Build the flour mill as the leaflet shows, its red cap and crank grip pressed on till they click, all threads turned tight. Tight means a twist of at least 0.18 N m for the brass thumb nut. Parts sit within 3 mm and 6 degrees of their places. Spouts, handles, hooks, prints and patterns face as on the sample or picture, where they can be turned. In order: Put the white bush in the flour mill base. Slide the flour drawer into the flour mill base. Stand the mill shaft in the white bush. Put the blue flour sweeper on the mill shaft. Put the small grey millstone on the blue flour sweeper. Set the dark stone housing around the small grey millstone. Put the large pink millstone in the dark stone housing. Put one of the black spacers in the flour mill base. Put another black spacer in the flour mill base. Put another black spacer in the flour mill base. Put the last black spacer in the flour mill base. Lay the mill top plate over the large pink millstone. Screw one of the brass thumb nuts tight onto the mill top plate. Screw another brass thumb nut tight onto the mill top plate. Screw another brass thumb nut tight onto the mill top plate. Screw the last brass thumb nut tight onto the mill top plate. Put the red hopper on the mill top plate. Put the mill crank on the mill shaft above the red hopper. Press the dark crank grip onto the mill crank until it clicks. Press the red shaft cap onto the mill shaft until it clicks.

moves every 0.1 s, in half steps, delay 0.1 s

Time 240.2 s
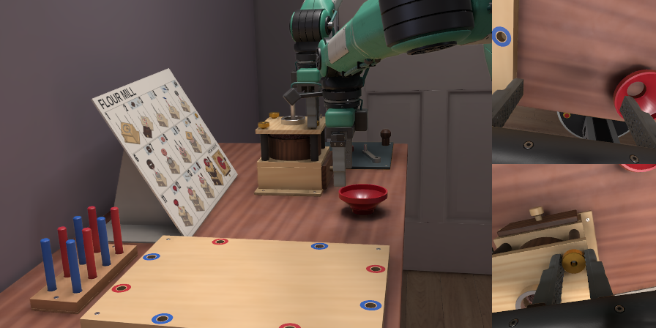C515 R532574598499600500463500407025e572479672 L539585531501600500525500597110e551507442

R504502501500616500500e501474477
R504502501501614498500
R504502501501614498500
R504502501500610500500
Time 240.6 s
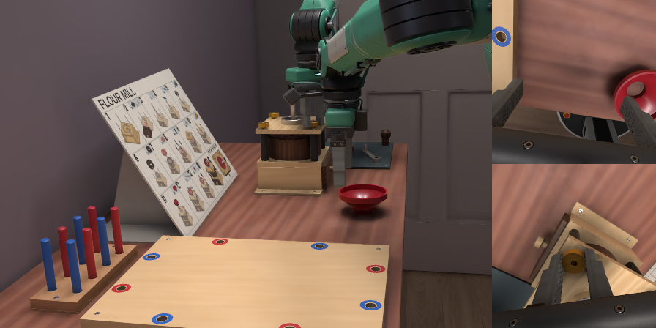C515 R532574598499600500406499465025e572473668 L539585531501600500525500597110e551507442

R504502501500590500500
R504502501501566498500
R503502503500534500500
hold
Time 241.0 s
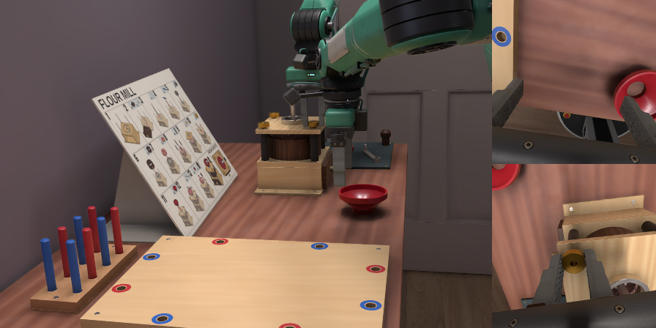C515 R532574598499600500402499522025e573468664 L539585531501600500525500597110e551507442

hold
R502498501
hold
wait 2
R504500501500472500510
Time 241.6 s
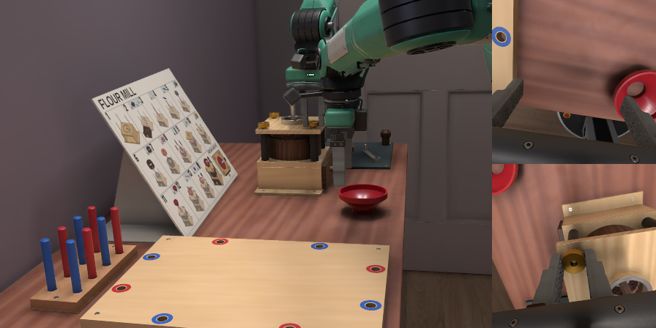C515 R532574598499600500403499524025e573468664 L539585531501600500525500597110e551507442

R504502501500442500507
R504502501500414500500
R501500503500396500500
R501498503500390500500
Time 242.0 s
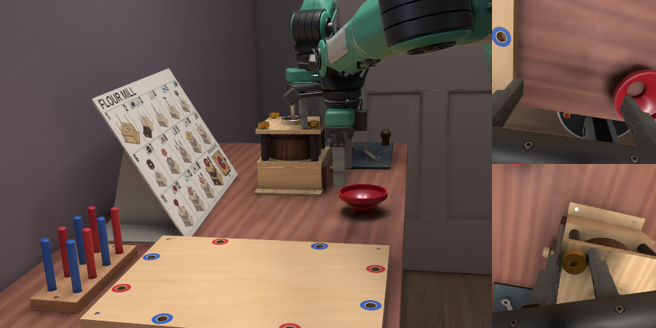C515 R532575598500600500403500477032e573471667 L539585531501600500525500597110e551507442

R502498501500388500500
R502500501500388500500e494530515
R502500501498386499500
R504498501498386499500
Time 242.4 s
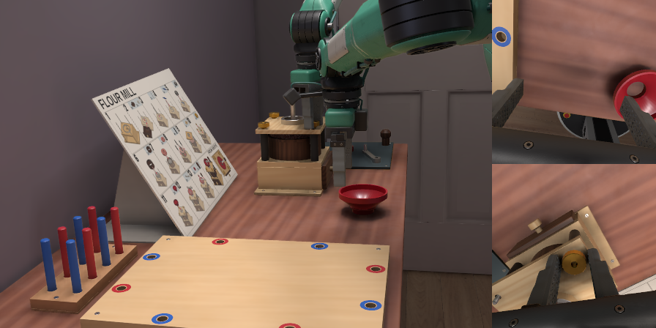C515 R532575598500600501451500413032e572478671 L539585531501600500525500597110e552507442

R504498501499386502500
R504498501499388502500e496522509
R502500501500388500500
R502498501500388500500
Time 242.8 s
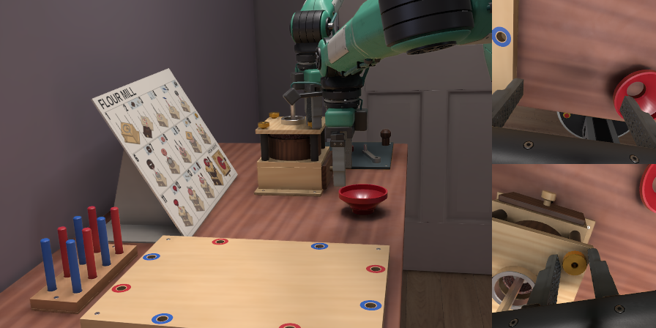C515 R532575598500600500532500405032e571484674 L539585531501600500525500597110e552507442

R502498501498388499500e498524510
R504498501498386499500
R504498501500386500500
R504498501499386502500e498518506
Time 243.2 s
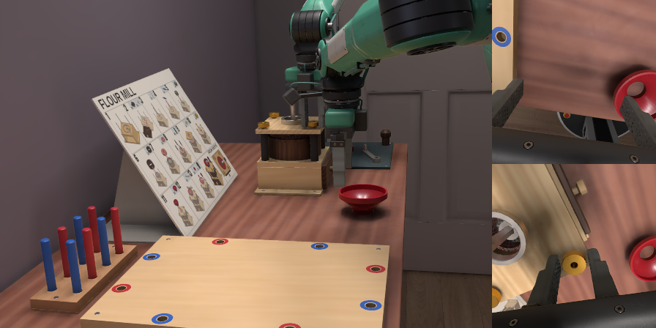C515 R532575598500600500591500459032e571488676 L539585531501600500525500597110e552507442

R501500503497386501500
R502498501498388499500
R502500501500388500500e497518503
R502500501500388500500
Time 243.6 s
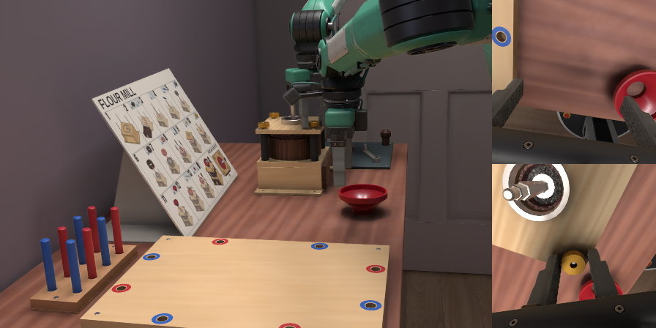C515 R532575598500600500592500540032e571492678 L539585531501600500525500597110e552507442

R502498501500386500500
R504498501500386500500e499514504
R504498501500386500500
R502498501500388500500
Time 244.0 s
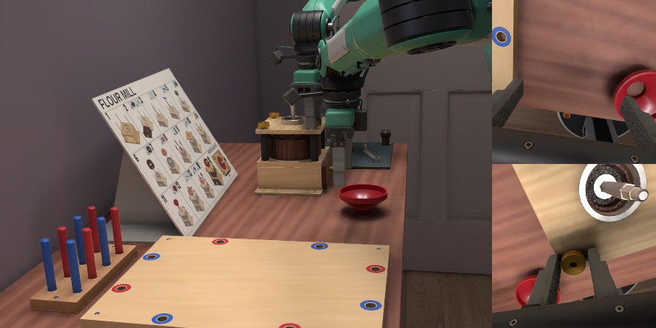C515 R532575598500600500532500595032e570495679 L539585531501600500525500597110e552506442

R502500501498388499500e500512504
R503500503498388499500
R503498503499390502500
R504498501499410502500
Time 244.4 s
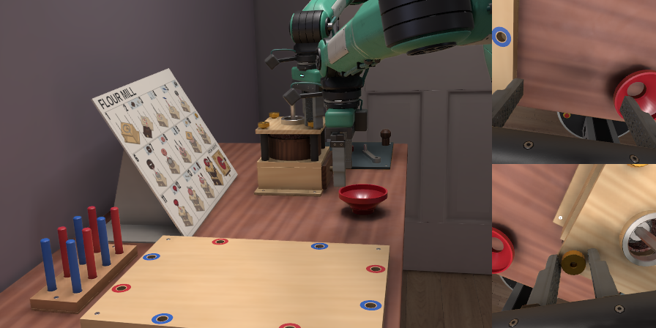C515 R532575598500600500453500588032e570497680 L539585531501600500525500597110e552507442

R502498501500434500500
R502498501500458500500
R502498501500476500500
R502498501500490500500
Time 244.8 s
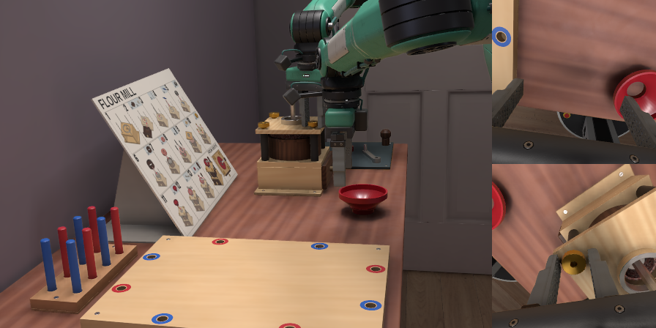C515 R532575598500600500420500560032e570500680 L539585531501600500525500597110e552507442

R502498501500496500500
hold
hold
R504500501500528500468e499496497
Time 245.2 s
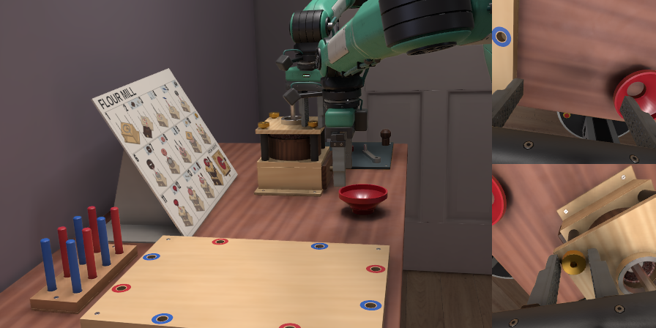C515 R532575598500600500418500557032e570500680 L539585531501600500525500597110e552507442

R504500501500560500500
R504498501500586500500
R504498501502602501500e500488496
R503498503502612501500
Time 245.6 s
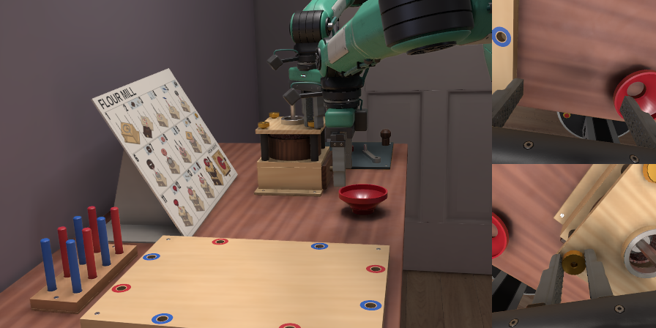C515 R532575598500600500452500588025e570499680 L539585531501600500525500597110e552507442

R503498503500614500500
R503498503500614500500e498488493
R503498503502614501500
R503498503502612501500
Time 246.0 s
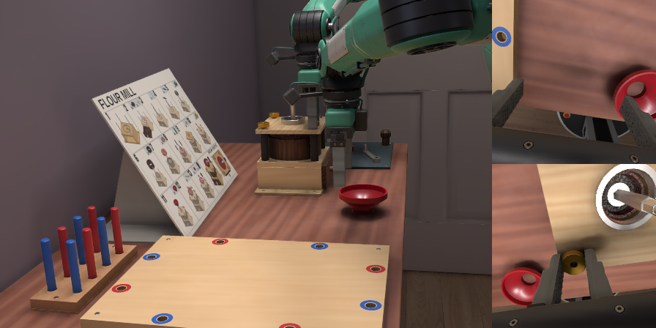C515 R532575598500600500533500594025e570496680 L539585531501600500525500597110e552507442

R503498503501612498500
R503498503501612498500e499484491
R503498503503612499500
R503498503503614499500
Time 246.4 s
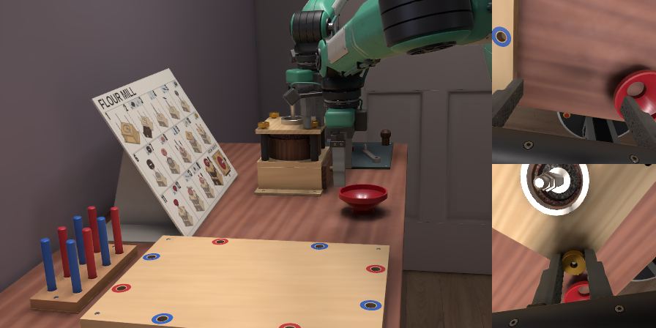C515 R532575598499600499592501540025e571493679 L539585531501600500525500597110e551507442

R503498503501614498500
R503498503501614498500e499484491
R503498503501614498500
R503498503501614498500
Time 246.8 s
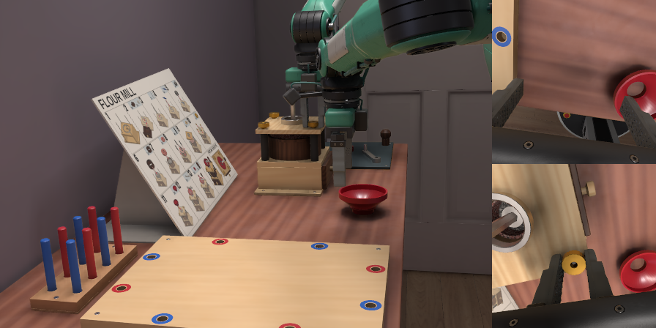C515 R532575598499600500591501459025e571489677 L539585531501600500525500597110e551507442

R503498503501614498500
R503498503501614498500e500478485
R503498503501612498500
R503498503500614500500
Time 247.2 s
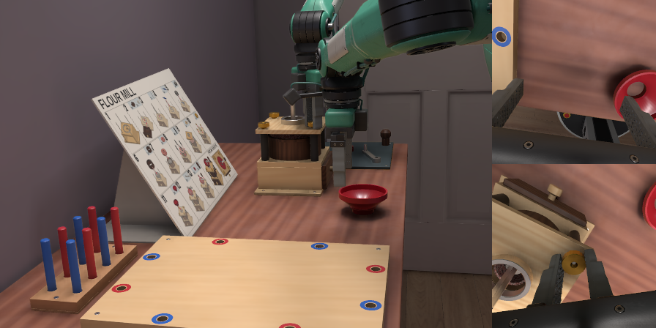C515 R532575598500600500531500405025e571485675 L539585531501600500525500597110e551507442

R503498503500614500500
R503498503500614500500
R503498503500614500500e501474481
R503498503501612498500
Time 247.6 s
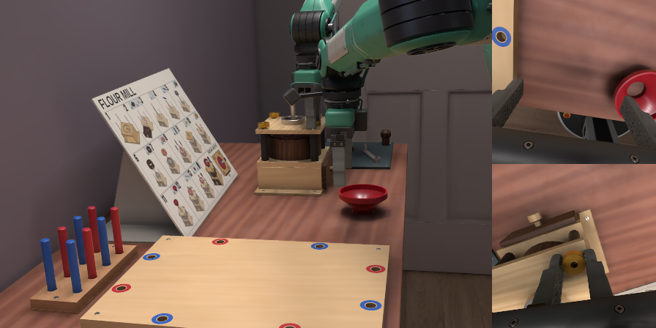C515 R532575598499600500450500413025e571481673 L539585531501600500525500597110e551507442

R503498503501612498500
R503498503503614499500
R503498503503610499500
R503498503501590498500
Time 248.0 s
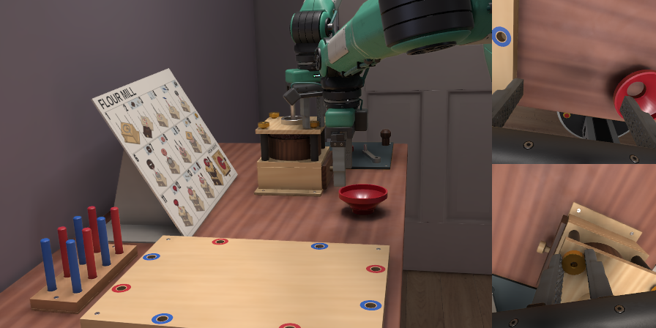C515 R532575598499600500403499478025e572474669 L539585531501600500525500597110e551507442

R503498503501564498500
R503498503501542498500
R503498503501526498500
R503498503501514498500
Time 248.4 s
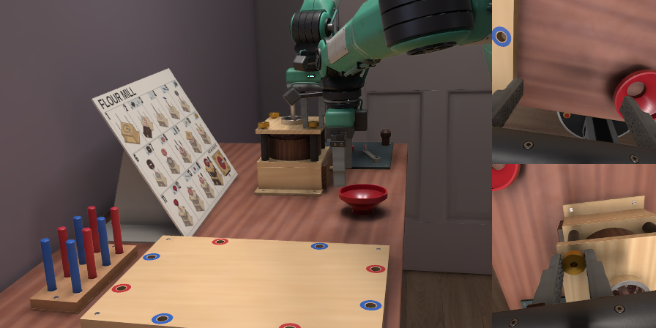C515 R532575598499600500402499521025e573470666 L539585531501600500525500597110e551507442

hold
hold
R503498503500470500510e496508500
R503498503500440500507
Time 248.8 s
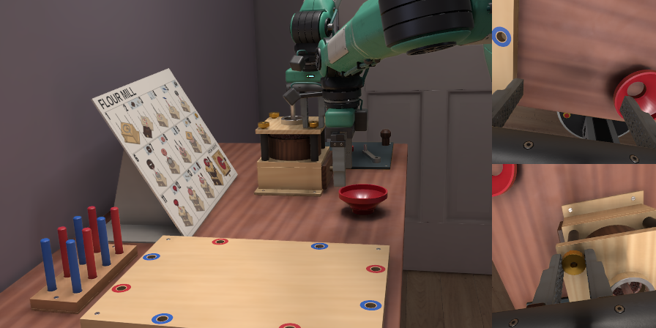C515 R532575598499600500403499523025e573470665 L539585531501600500525500597110e551507442

R504498501501412498500
R502498501500396500500
R502498501500388500500
R502498501500386500500
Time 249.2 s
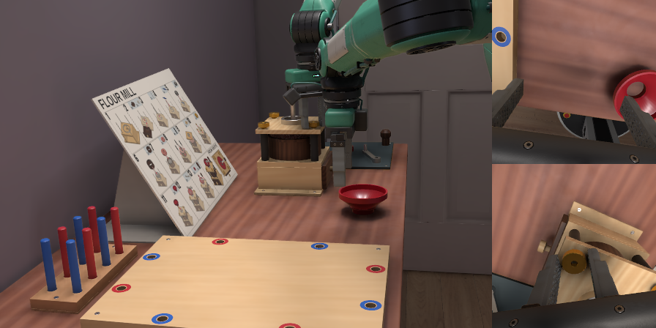C515 R532575598500600500409500458032e572474669 L539585531501600500525500597110e551506442

R503498499500388500500
R502500501499388502500e497526514
R504500501497388501500
R504498501498386499500
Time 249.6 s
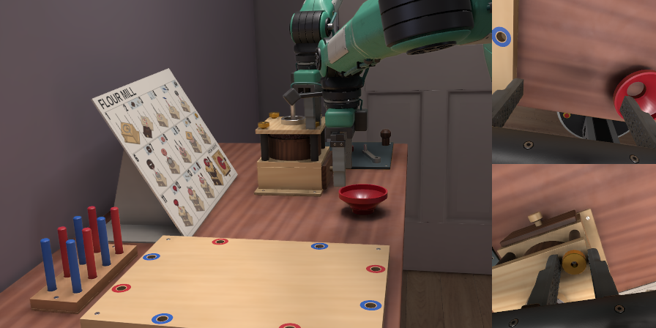C515 R532575598499600500469500405032e571480672 L539585531501600500525500597110e551507442

R502498501500386500500
R502498501500386500500e495524507
R502498501500388500500
R502498501499386502500e498522510
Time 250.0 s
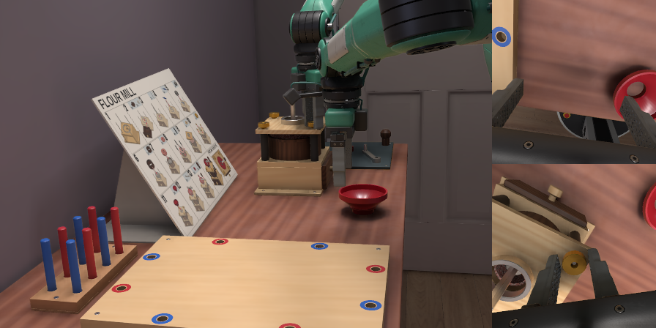C515 R532575598500600500550500413032e571486675 L539585531501600500525500597110e552507442

R504500501497386501500
R504498501498388499500e499518508
R503498503500388500500
R502498501500388500500
